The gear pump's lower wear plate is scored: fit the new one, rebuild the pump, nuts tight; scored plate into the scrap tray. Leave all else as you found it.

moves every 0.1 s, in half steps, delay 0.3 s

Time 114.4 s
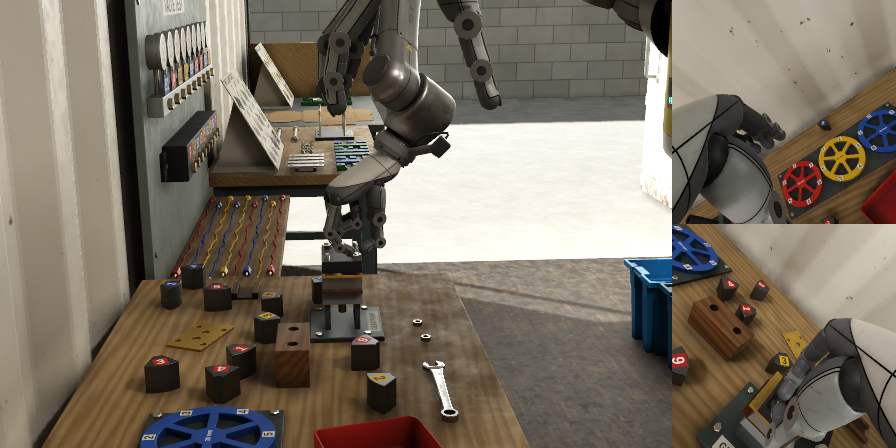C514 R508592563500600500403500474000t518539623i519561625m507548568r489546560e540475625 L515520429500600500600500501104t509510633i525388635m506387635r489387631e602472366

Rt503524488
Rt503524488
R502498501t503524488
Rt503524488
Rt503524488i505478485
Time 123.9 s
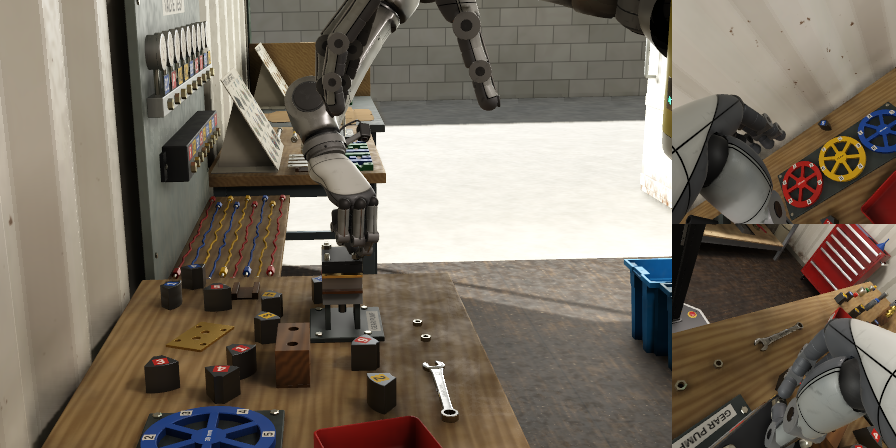C514 R507593563500600500561500420000t518540622i519563623m507547576r489544567e536490624 L515520429500600500600500500104t509510633i525388635m506387635r489387631e602472366

R504502500503382499500
R504502502503382499500e471502420
R504502502502382501500
R504502502502382501500
R504502502503384499500
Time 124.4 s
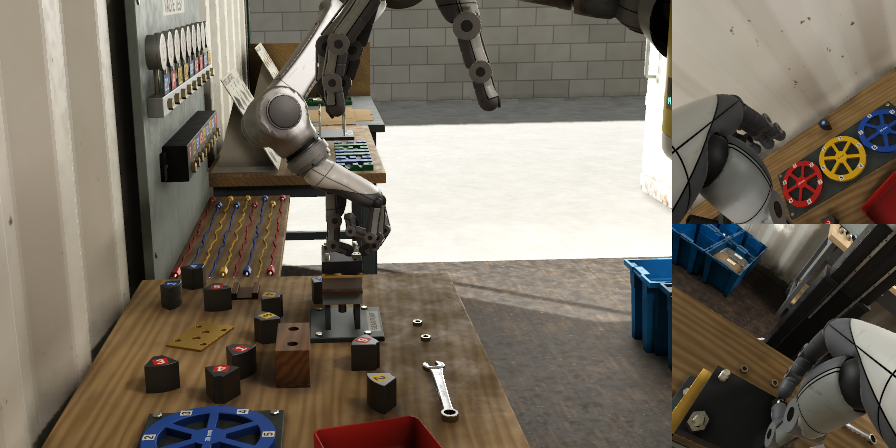C514 R508593562500600500600500503000t518539622i520562623m507547576r489544567e527490606 L515520429500600500600500500104t509510633i525388635m506387635r489387631e602472366

R503502503503382499500e494464443
R503502503502382501500
R503502503500382500500
R502502505500384500500e507454473
R502502505500382500500e509470499
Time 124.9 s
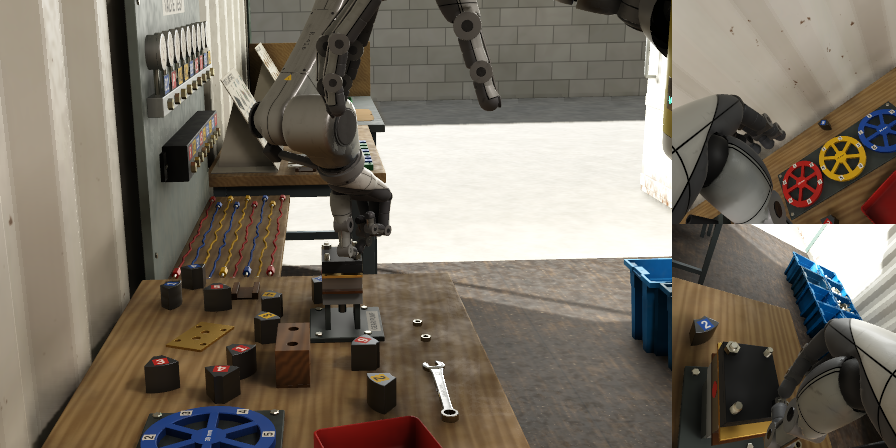C514 R508593562499600500536500593000t518539622i520562623m507547576r489544567e524480590 L515520429500600500600500500104t509510633i525388635m506387635r489387631e602472366

R501502503502382501500e510480522
R501502503500382500500e514486543
R501502503500382500500e520488565
R501502503500384500500e529500600
R501500503500386500500e545518634
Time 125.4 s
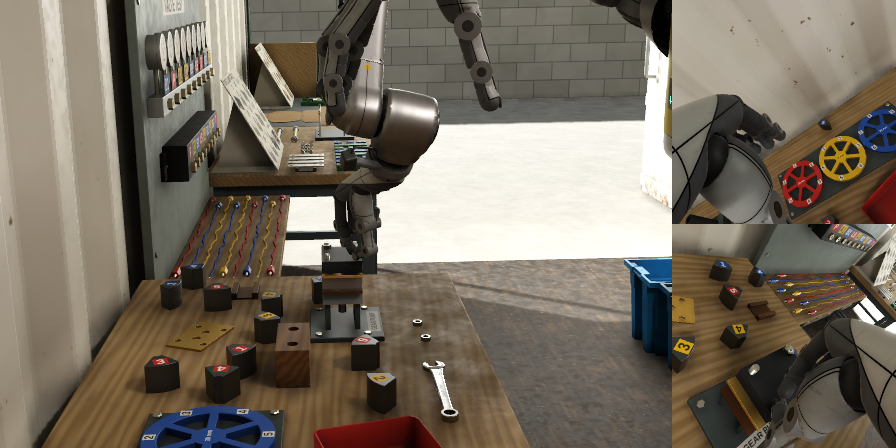C514 R508593563500600500445500584000t518539622i520562623m507547576r489544567e526473590 L515520429500600500600500500104t509510633i525388635m506387635r489387631e602472366

R501500503499396502500e555530645
R503498503497414501500e555532619
R501498503497448501500
hold
hold
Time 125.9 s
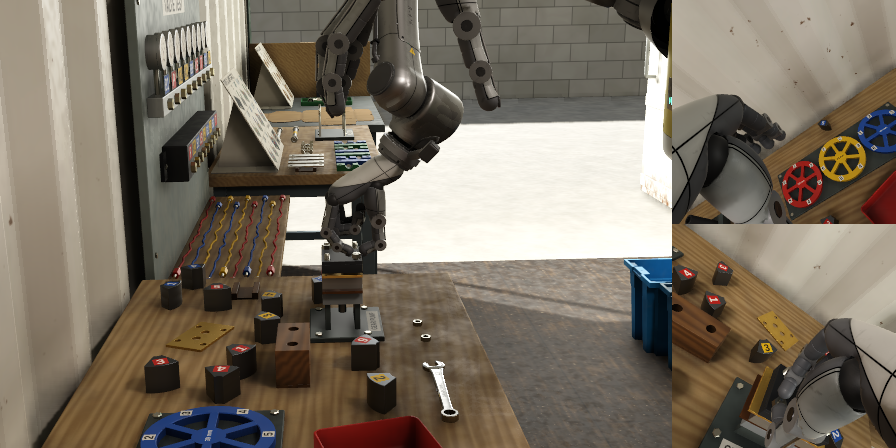C514 R508593563501600500401501489000t518539623i520562623m507547576r489544567e539475622 L515520429500600500600500500104t509510633i525388635m506387635r489387631e602472366

hold
R502500501500498500500t501505498i500497499m500500499e502512510
R502500501500496500500t500502500i500499500e505514513
Rt500499500i500501500m500500501e505516513
R502500501499504502500m500500501
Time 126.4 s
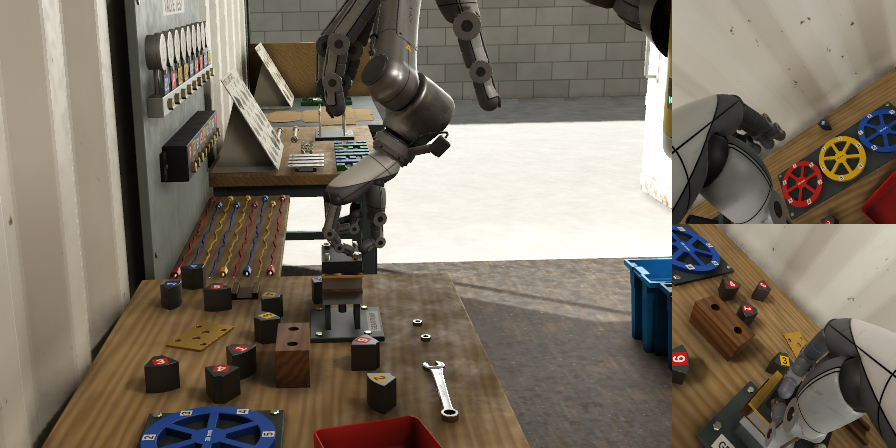C514 R508592563500600500403500475000t518539623i520562623m507547576r489544567e541475625 L515520429500600500600500500104t509510633i525388635m506387635r489387631e602472366

R502498501499510502500t500499500i500502500
R502494501500518500500t500498500
R502492501500542500500t499496500i499504500m500500501r500500501
R504492500500568500500t499494499i499505500m500500502r500500503
R504496500500592500500m500500503r500500504
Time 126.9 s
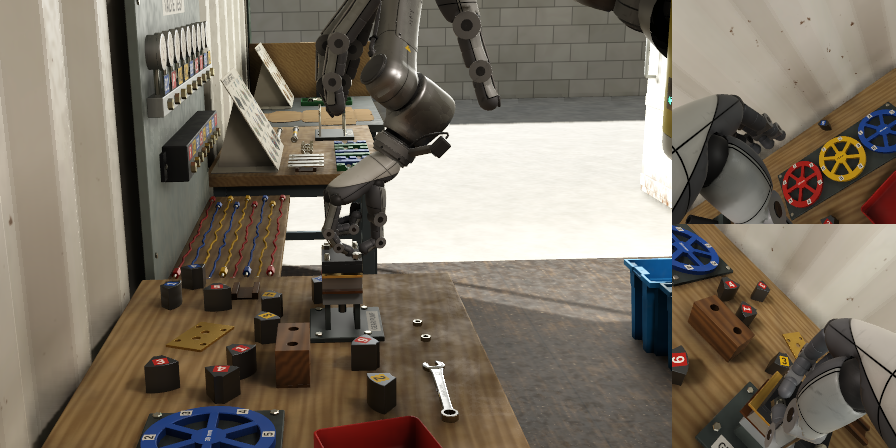C514 R507592563500600500403500476000t518539623i519563623m507547576r489544567e542478628 L515520429500600500600500500104t509510633i525388635m506387635r489387631e602472366

R503498499500608500500e450546433
R503500499500616500500m500500502
R503500499502616501500r500500501e456542425
R504500500503616499500e465538435
R504498500501616498500
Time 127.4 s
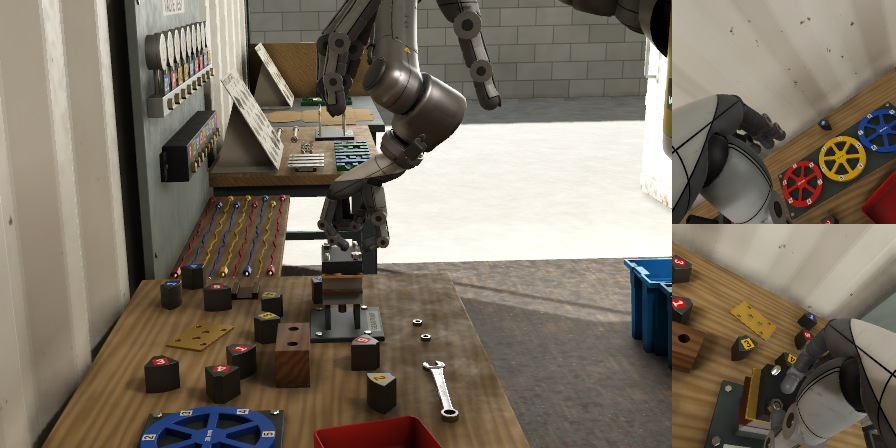C514 R508591563500600499413501550009t517532622i518569623m507547579r489544571e532488617 L515520429500600500600500500104t509510633i525388635m506387635r489387631e602472366

R504500500500616500500
R502500501500616500500
R502500501501616498500
R502500501501616498500e500542500
R500500500500614500500
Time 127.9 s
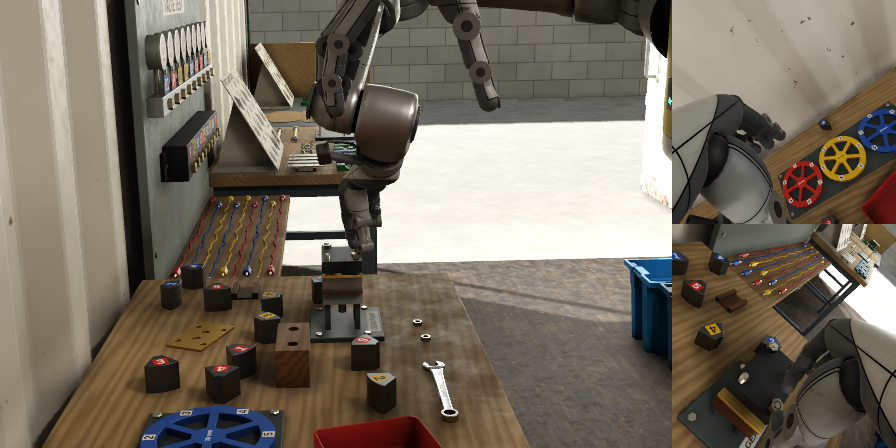C514 R508591563499600499490501600009t517532622i518569623m507547580r489544571e527497607 L515520429500600500600500500104t509510633i525388635m506387635r489387631e602472366

R500500500499614502500
R501500503497614501500
R500500504497616501500
R500500504497616501500
R501500503498616499500
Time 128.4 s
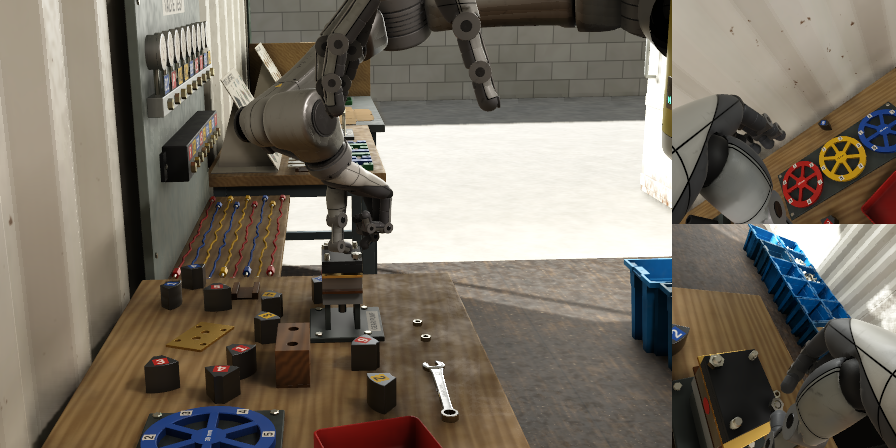C514 R508591562500600501587500549010t517532622i518569623m507547580r489544571e529510612 L515520429500600500600500500104t509510633i525388635m506387635r489387631e602472366

R501500503497616501500
R501500503499616502500
R500498504499616502500
R500498504497616501500
R503498503497616503500
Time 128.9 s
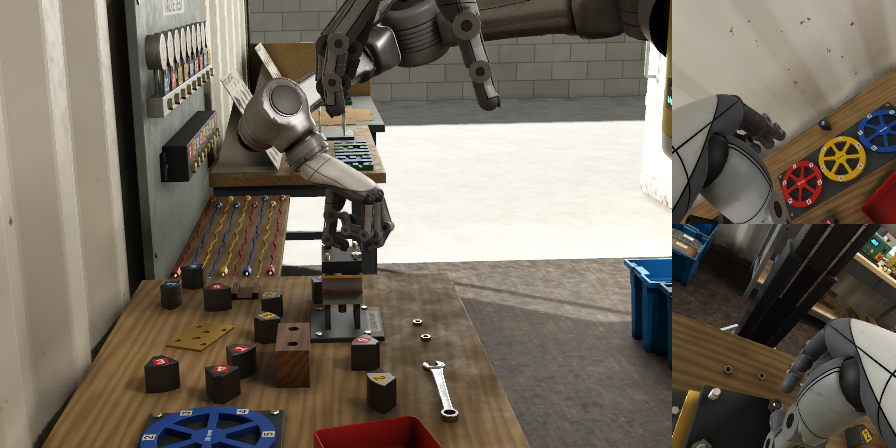C514 R507591562501600501585500448010t517532622i518569623m507547580r489544571e541516631 L515520429500600500600500500104t509510633i525388635m506387635r489387631e602472366

R503498503498614504500
R504498502498604504500
R502498501498594504500
R503496499498576504500e504432506 Le493502501
R503496499498548504500
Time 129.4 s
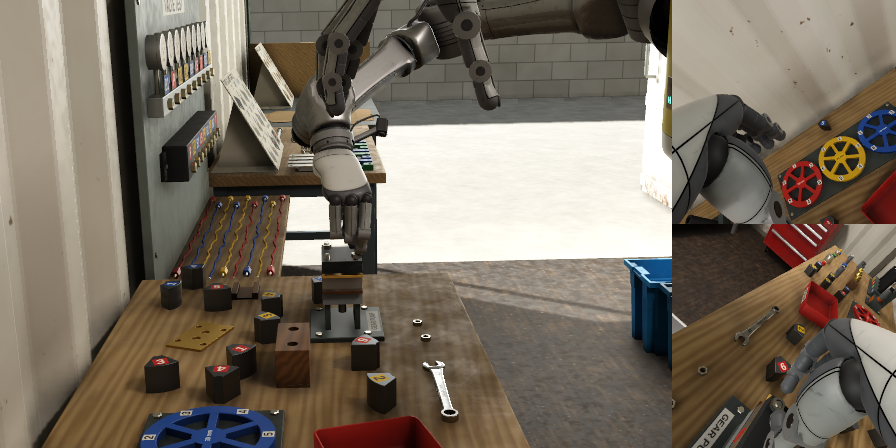C514 R507591563502600502497502400010t517532622i518569623m507547580r489544571e557510649 L515520429500600500600500500104t509510633i525388635m506387635r489387631e602472366

R503496499499528502500e485454485
R504498500500520500500e483456484
R503498497500516500500e470444468
R507500494498516499500e459424450
R510500487496516498500e441398418
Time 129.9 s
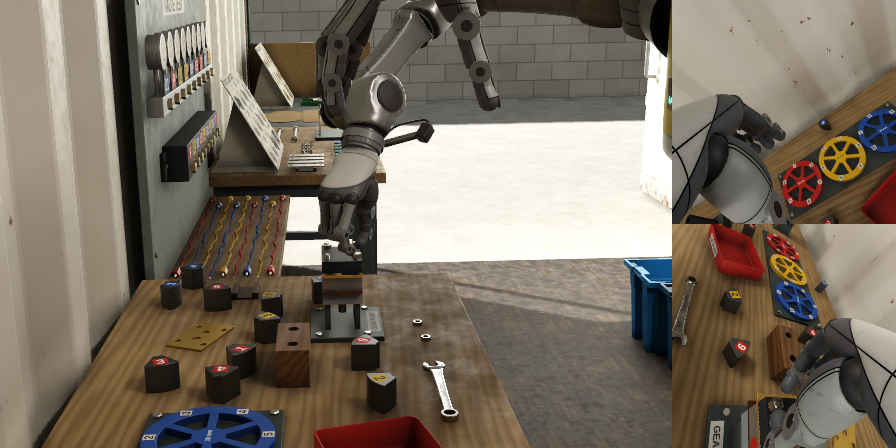C514 R507591563501600500450501413010t517532622i518569623m507547580r489544571e557498648 L515520429500600500600500500104t509510633i525388635m506387635r489387631e602472366

R505496498500518500500e442388401
R501494507504518502500e460420420
R499496508503520503500e486470468
R502500505499520502500e505512513
R502504512500520500500e511524526
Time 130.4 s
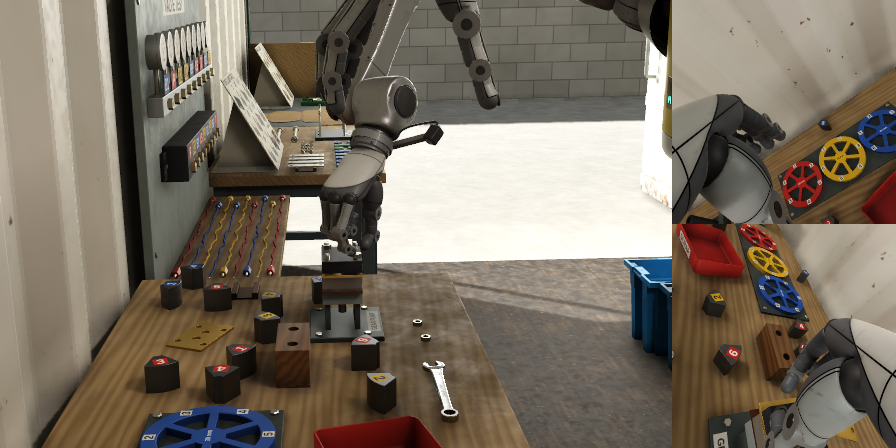C514 R508591561501600498438499422010t517532622i518569623m507547580r489544571e546475632 L515520429500600500600500501104t509510633i525388635m506387635r489387631e602472366

R504504511501520498500e505516513
R503500503500538500500e496510498
R501498498499562502500e490514493
R504500500502578501500e486530498
R506500501502592501500e483564504
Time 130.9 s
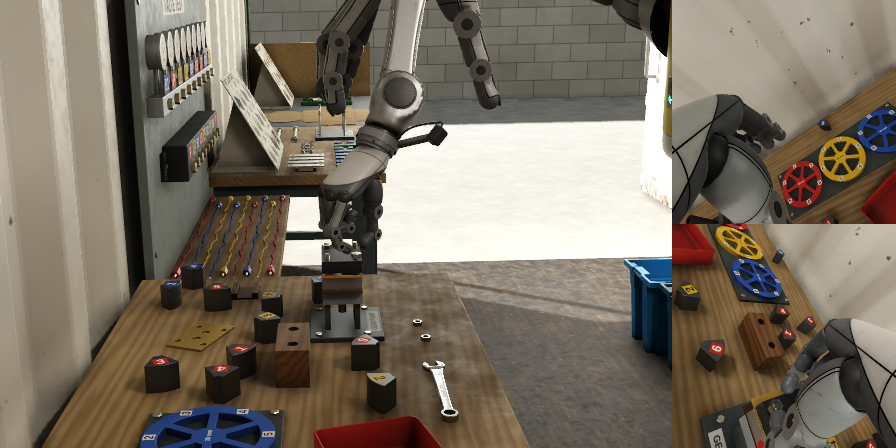C514 R507591563501600499423500437010t517532622i518569623m507547580r489544571e545473631 L515520429500600500600500500104t509510633i525388635m506387635r489387631e602472366

R506500502502608501500e476594501
R507504503502616501500
R506506501501616503500e451582453
R504504495501604503500
R503504497502588501500
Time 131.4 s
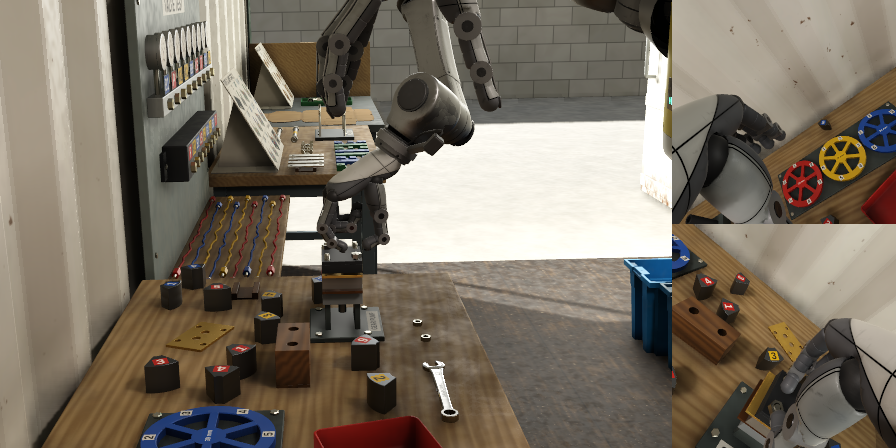C514 R507591563501600499401501513010t517532622i518569623m507547580r489544571e540488629 L515520429500600500600500501104t509510633i525388635m506387635r489387631e602472366

R502502496501554503500
R501500498501522503500
hold
hold
R500498500500496500500i500499500
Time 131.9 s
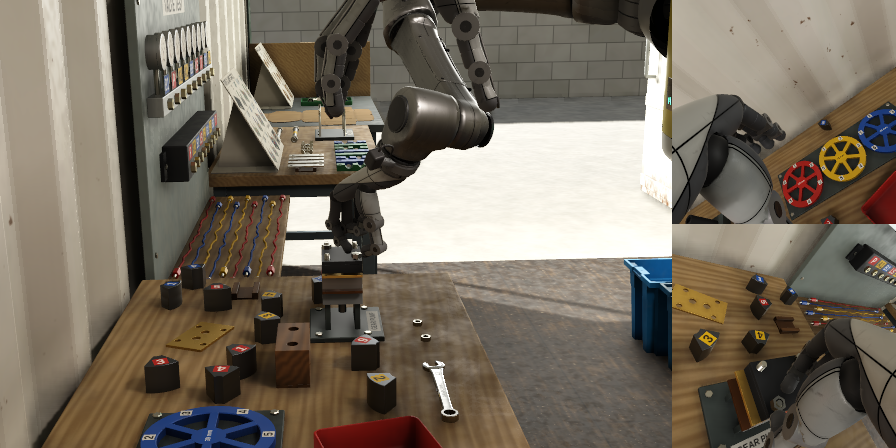C514 R508593563500600500434500576010t517532622i518569623m507547580r489544571e533498620 L515520429500600500600500500104t509510633i525388635m506387635r489387631e602472366

R498498499498494499500t501504500i500496500
R500498500497494501500i500495500
R502500501499492502500i500495500
R503500503500490500500t501504500i501495500
R501500503500482500500i501495500e504492506
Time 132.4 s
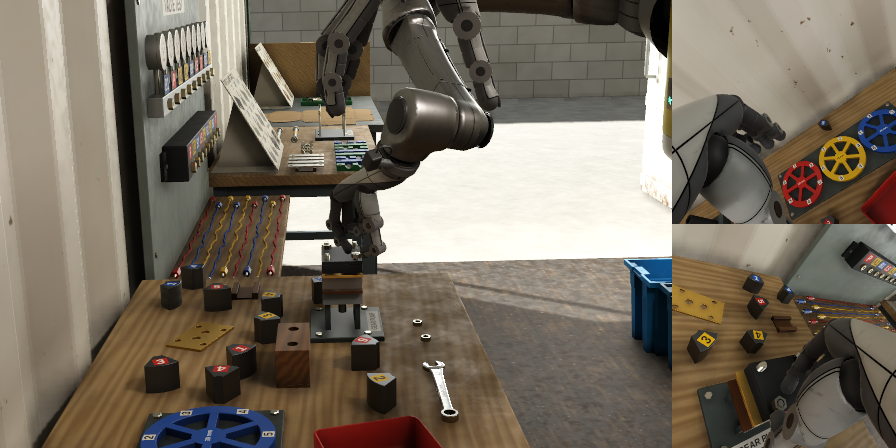C514 R508593563500600500433500574007t517534622i518567624m507547580r489544571e533498620 L515520429500600500600500500104t509510633i525388635m506387635r489387631e602472366

R501502503500460500500t501504500i501495500
R501502503500432500500t500499500i500499499
R503502503498408499500t500505498i500495497m500500499r500500499e546480565
R503502503498392499500t501510496i501491495m500500497r500500497
R501500503497386501500t501511497m500500496e564468575
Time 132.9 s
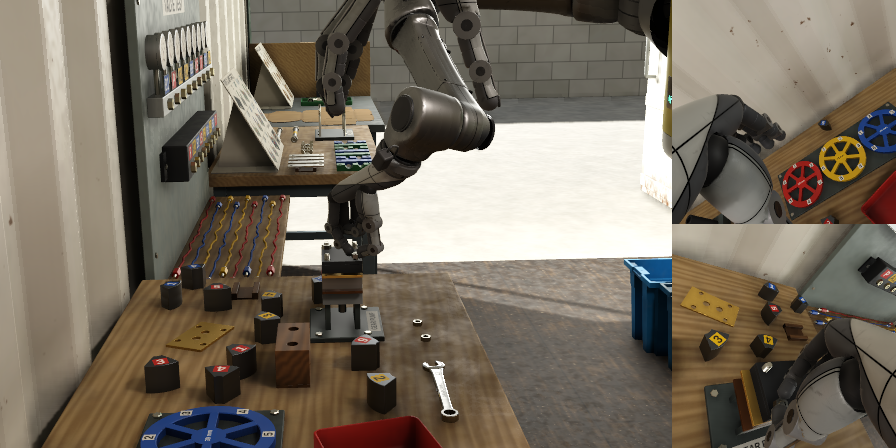C514 R507593563500600500421500562001t518537622i519562624m507547580r489544571e534497623 L515520429500600500600500500104t509510633i525388635m506387635r489387631e602472366

R502500505497384501500t501511496r500500497e569482573
R500500504498384499500t501512496i502491496m500500497r500500497
R500500504498384499500t501513495i502490495m500500497r500500497
R498500504497384501500t501514495i502489495m500500497r500500497
R499500502497384501500t501514495m500500497r500501497
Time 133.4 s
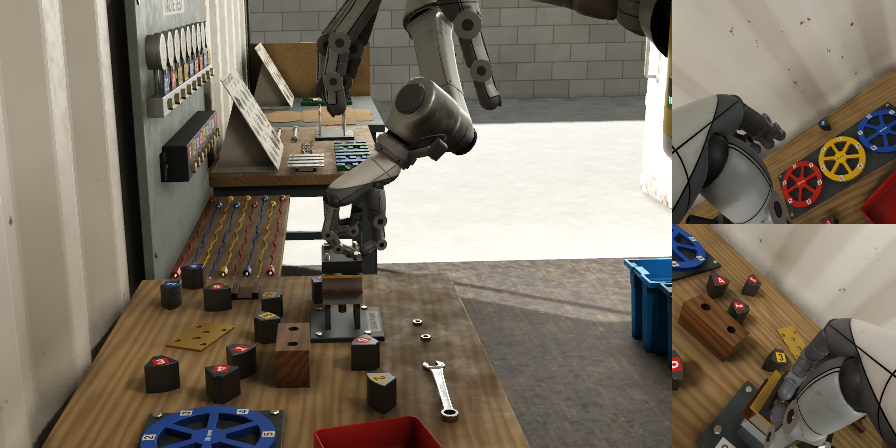C514 R507593562501600500407501463001t517537622i519561623m507547576r489544568e551490642 L515520429500600500600500500104t509510633i525388635m506387635r489387631e602472366

R499500502500384500500t502514495m500500497r500501497e458478451
R497500501500384500500t502514494m500500497r500501497
R497500501501384498500t502514494m500500497e450530450
R497502501501386498500t502514494m500501498r500501498
R498502504503386499500t502514494i502491496m500501498
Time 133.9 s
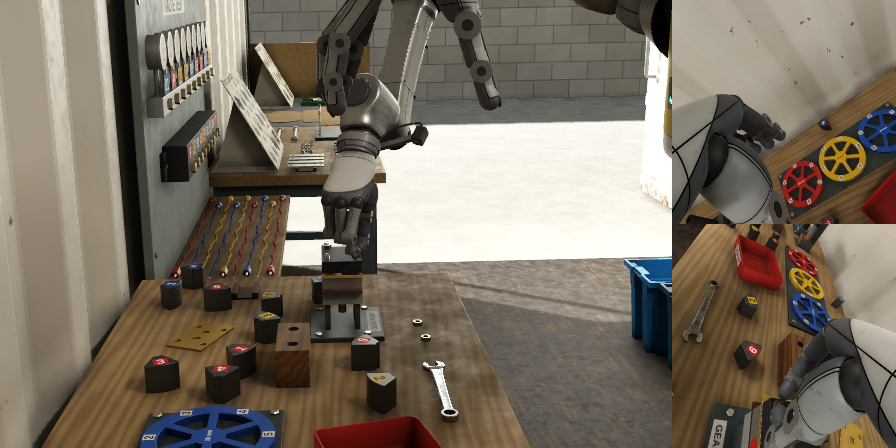C514 R508593562500600500486500401001t517537623i519561623m507547571r489545563e546483636 L515520429500600500600500500104t509510633i525388635m506387635r489387631e602472366

R497502501502384501500t502514494r500501499
R498502499502384501500t502514494
R500502500502384501500t501513495e452524414
R500502500502384501500t502513495
R500504500502384501500
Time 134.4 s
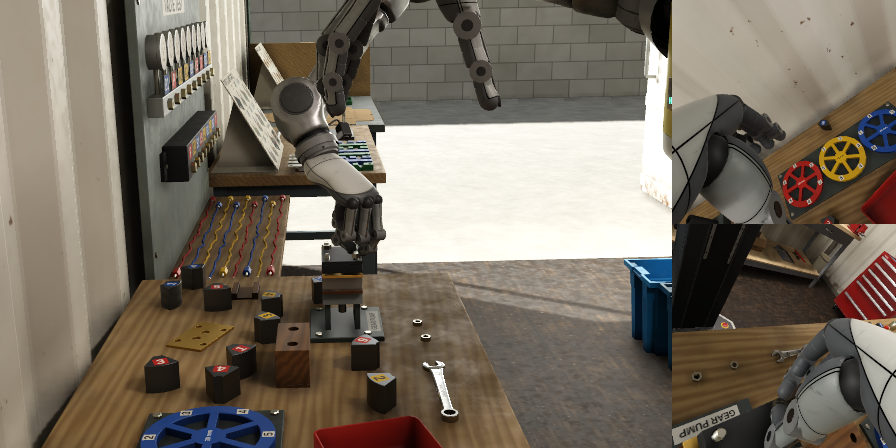C514 R508592562500600500572500430001t518538622i520561623m507548568r489546560e535489622 L515520429500600500600500500104t509510633i525388635m506387635r489387631e602472366

R500504500502384501500
R500502500502384501500
R500502500501384498500
R502504501501384498500
R502504501500386500500e496460444
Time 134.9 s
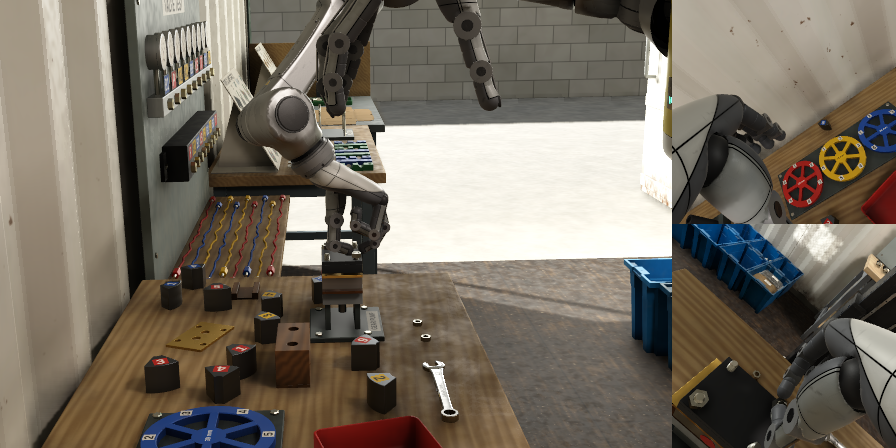C514 R508592563499600500593501537001t518538623i520561623m507548567r489546560e525488599 L515520429500600500600500500104t509510633i525388635m506387635r489387631e602472366

R502502501499384502500
R502502501500384500500
R502504501500384500500e506472492
R502504501500384500500t502514494e508478512
R502502501500384500500
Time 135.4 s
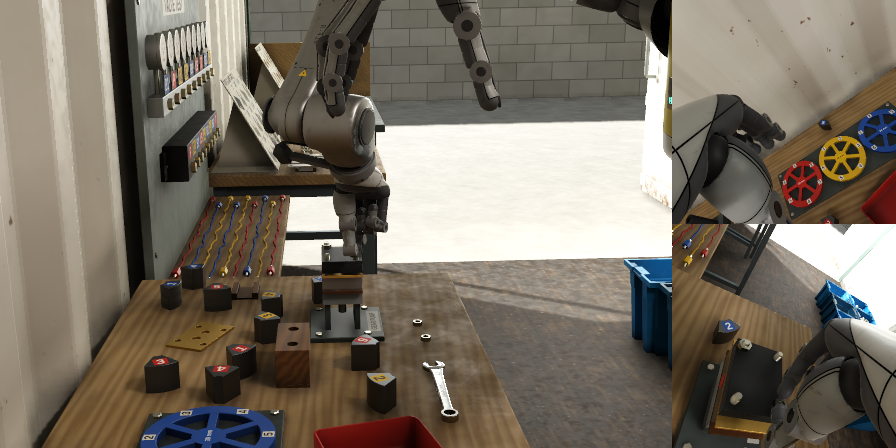C514 R508592563499600500524501597001t518538623i520561623m507548567r489546560e524479589 L515520429500600500600500500104t509510633i525388635m506387635r489387631e602472366

R502502501500384500500e515484546
R502504501500384500500e519492571
R502502501500386500500e528500597
R502502501500388500500e543514629
R502500501498398499500e555526637
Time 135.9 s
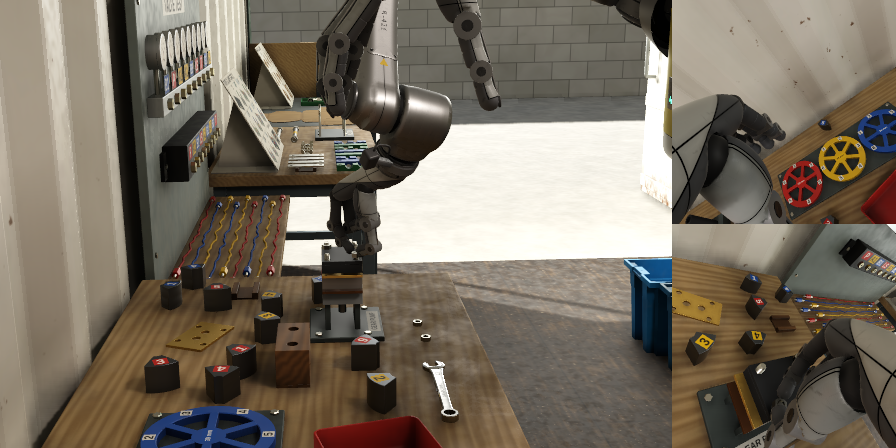C514 R508592563500600500421500561001t518538623i520561623m507548567r489546560e529471597 L515520429500600500600500500104t509510633i525388635m506387635r489387631e602472367

R503498503498414499500e555528615
R503498503499450502500
R501498503499482502500e513510525
R503500499
R503500499498500499500i501491497
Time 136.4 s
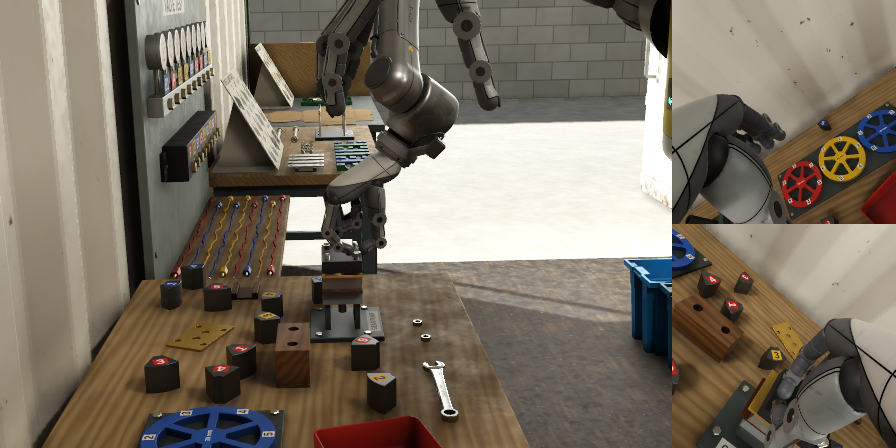C514 R507592563501600500402501483001t518538623i520561623m507548567r489546560e539474622 L515520429500600500600500500104t509510633i525388635m506387635r489387631e602473366

hold
hold
R503500499500498500500t502510495i500493497e499506502
R503500499500496500500t501503499i500498499e501510507
R503502499500498500500t500499500i500500499e502514512
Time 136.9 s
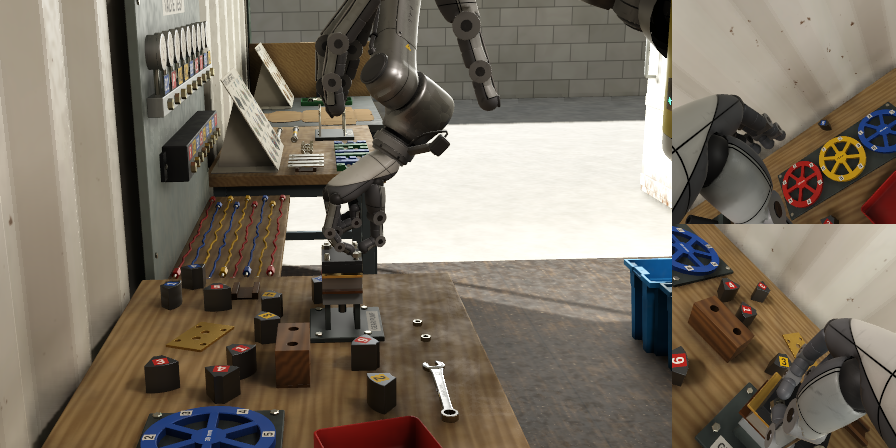C514 R507592563500600499403500475000t518538622i521561624m507548567r489546560e541475626 L515520429500600500600500500104t509510633i525388635m506387635r489387631e602472366

R502500501500504500500i501501500e501514509
R502498501500510500500t500499500i500502500e498510504
R503494499500518500500t500498500
R503492499500542500500t499497500i499504500m500499503r500499502
R502492501500568500500t499495500i498506500m500499506r500499506
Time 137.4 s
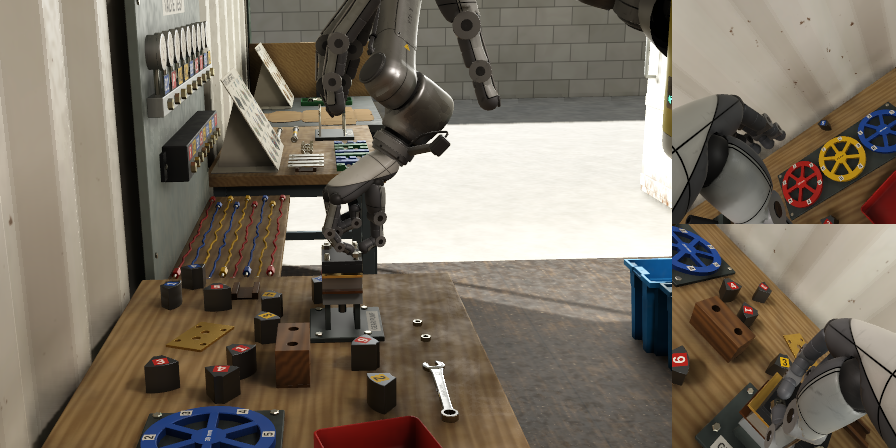C514 R507592563500600500403500475001t517537623i521561623m507548567r489546560e542478628 L515520429500600500600500500104t509510633i525388635m506387635r489387631e602472366

R504496502500592500500t499497500m500499506r500498508e459536450
R502500501500610500500m499500507r500498507
R503500499502616501500m499500506r500499505
R505500498502618501500m500500505e457546432
R504500500500618500500r500500502e466536433
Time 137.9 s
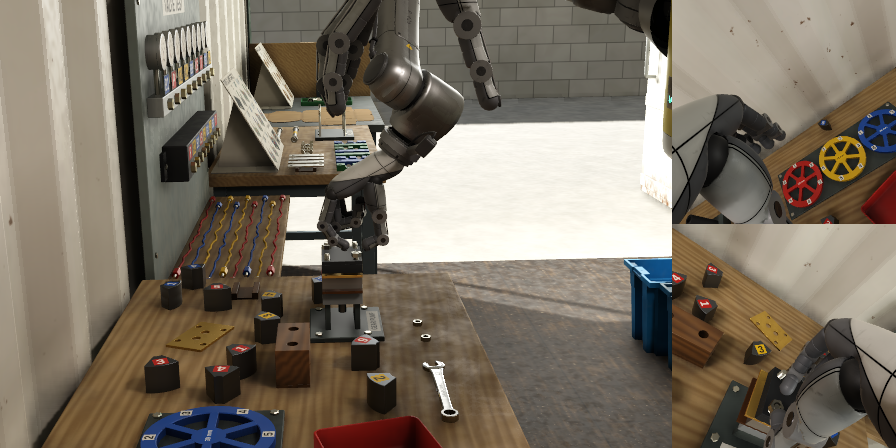C514 R507591563500600499402501521008t517533622i519567623m507547573r489545566e537482623 L515520429500600500600500501104t509510633i525388635m506387635r489387631e602472366

R503498499501618498500m500500502
R503498499501618498500
R502500501501620498500
R502500501500618500500
R502500501500616500500
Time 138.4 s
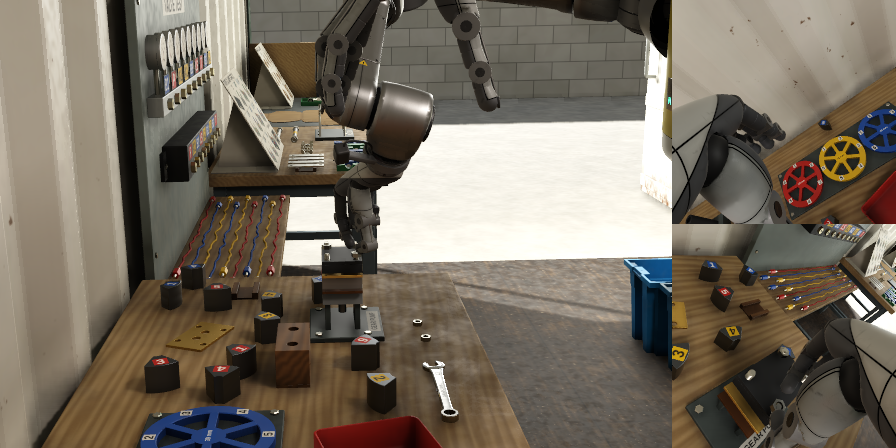C514 R508591562500600499481501598008t517533623i518569623m507547580r489543571e527496607 L515520429500600500600500500104t509510633i525388635m506387635r489387631e602472366

R502500501500616500500
R502500501500616500500e512540527
R499500502498618499500
R498500504497618501500
R500500504499618502500
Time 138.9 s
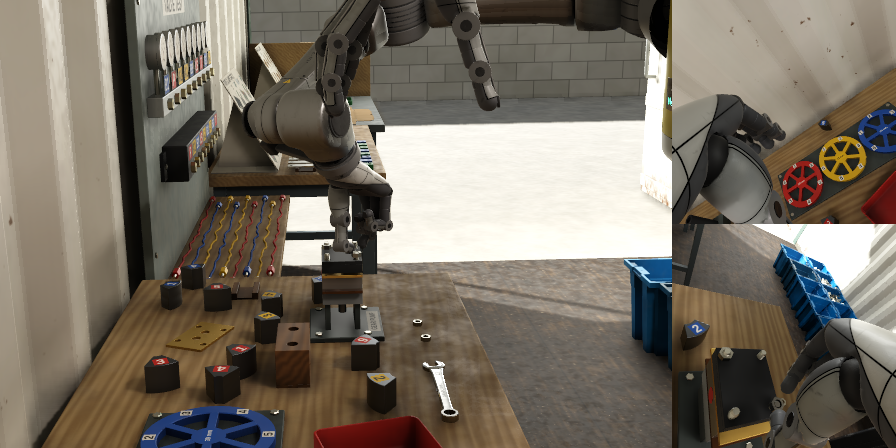C514 R508591562499600501577500563008t517533623i518569623m507547580r489543571e528508610 L515520429500600500600500500104t509510633i525388635m506387635r489387631e602472366

R501500503499618502500
R501498503497616501500
R500498504497616501500
R502500505497618501500
R503500503497620503500
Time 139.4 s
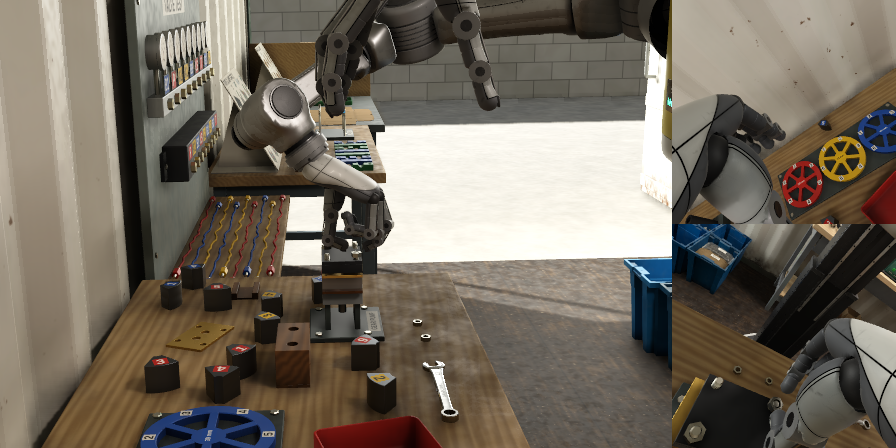C514 R507591562500600502593501463008t517533623i518569623m507547580r489543571e538515627 L515520429500600500600500500104t509510633i525388635m506387635r489387631e602473366

R503500503497618503500
R500502504498614504500
R501506503498604504500
R503504499497584503500
R503500499497550503500
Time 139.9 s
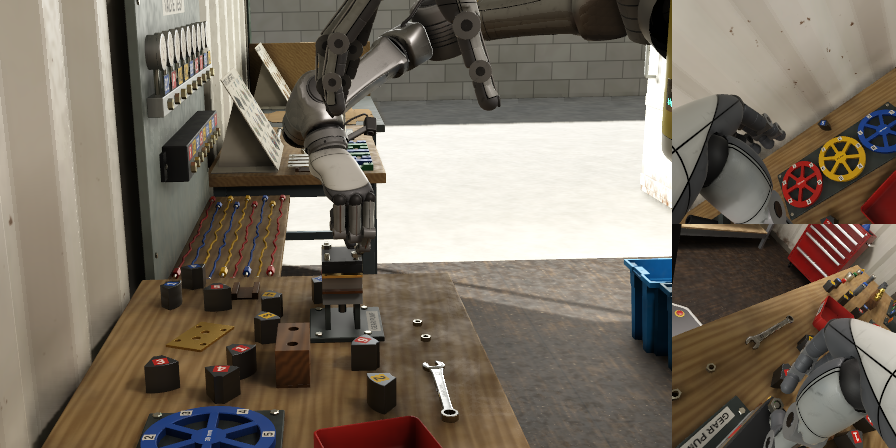C514 R507591563501600502512501401008t517533623i518569623m507547580r489543571e555511647 L515520429500600500600500500104t509510633i525388635m506387635r489387631e602473366

R503498499
hold
R504498502
hold
hold
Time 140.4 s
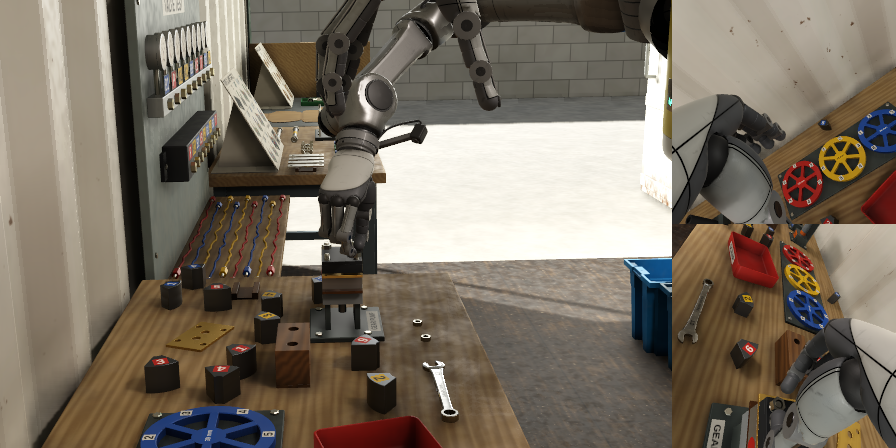C514 R507592562501600500462500407008t517533623i518569623m507547580r489543571e558504650 L515520429500600500600500500104t509510633i525388635m506387635r489387631e602473366

hold
R504498502
hold
R504500502
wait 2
R503502499t501504500i500497501
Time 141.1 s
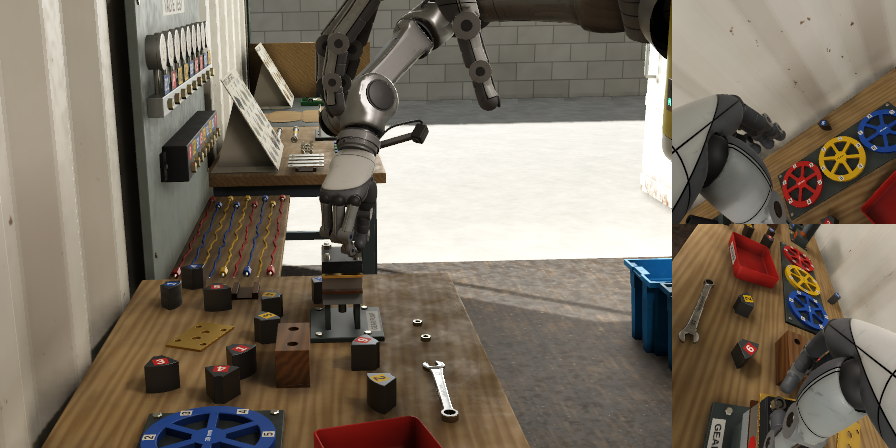C514 R507592563500600500463500407008t517533623i518569623m507547580r489543571e559504650 L515520429500600500600500500104t509510633i525388635m506387635r489387631e602473366

R503506499500498500500t501506500i500496501
R502506501i500495500
R502502501500498500500t501506500i501494500
R502500501500496500500t500501500i501494500
R502500501500492500500t500502499i500498499
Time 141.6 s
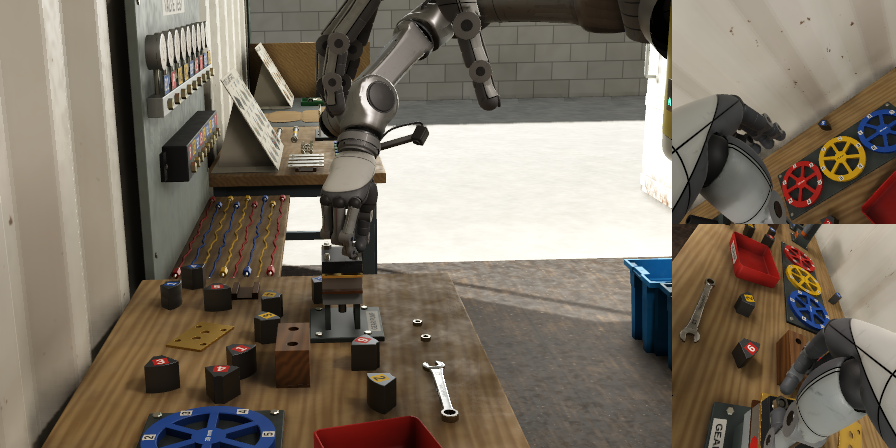C514 R507593563500600500463500407003t517537623i518566624m507547580r489543571e558505650 L515520429500600500600500500104t509510633i525388635m506387635r489387631e602473366

R503500499500486500500t501506498i501495497m500500498r500500498
R503500499499472502500t501509497i501492495m500500496r500500497
R503500499500438500500t501510496i501491495r500500497
R501500498500404500500t501510497m500500497r500500497
R501500498500386500500t501509497i502491496m500500497r500500497
